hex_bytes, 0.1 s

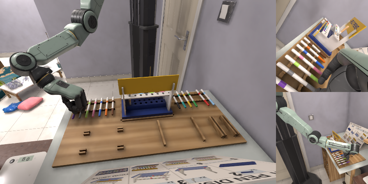R -275 427 409, 6 98 -17, 100 -5 5, 3, tips 19 40 148, 21 72 150, 7 53 89, -13 48 80. Base. Camera 489, -1 62 79, 100 1 0

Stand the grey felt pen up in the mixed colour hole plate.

80A80282E8088077F0FAA800800800800800800800800800800800800800800800
